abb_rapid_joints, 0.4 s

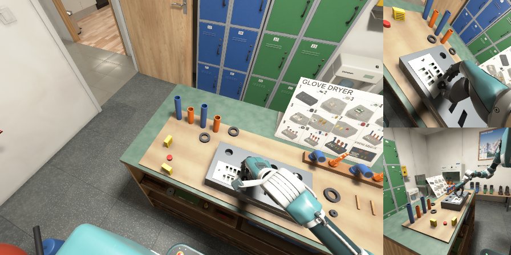R joints 24 44 -55 123 21 -68 41, 429 -58 119, 0 1 -100, 91 41 0, 27, tips 11 27 124, 24 69 125, 6 69 125, -10 42 57, -22 41 52. Torso joints 878. Base. Camera 122 26 732, 56 25 -79, 40 -92 0
MoveAbsJ [24.1,43.7,-55.0,123.5,21.1,-68.2,41.0], vmax, fine, tool0;
g_MoveTo 27.4;
Set_thumb [11.0,26.5,123.8];
Set_index [24.4,68.9,124.9];
Set_middle [6.1,69.1,125.3];
Set_ring [-10.1,42.2,56.9];
Set_little [-22.0,41.3,51.6];
Set_torso [877.6];
Set_base [0.0,0.0,0.0];

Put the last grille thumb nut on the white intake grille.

MoveAbsJ [25.7,61.1,-51.0,122.5,42.7,-52.2,23.7], vmax, fine, tool0;
g_MoveTo 33.9;
Set_thumb [14.5,22.0,124.8];
Set_index [24.4,71.1,124.9];
Set_middle [6.1,71.6,125.4];
Set_ring [-10.1,40.7,63.8];
Set_little [-21.4,40.3,56.7];
Set_base [-0.1,-0.1,0.0];
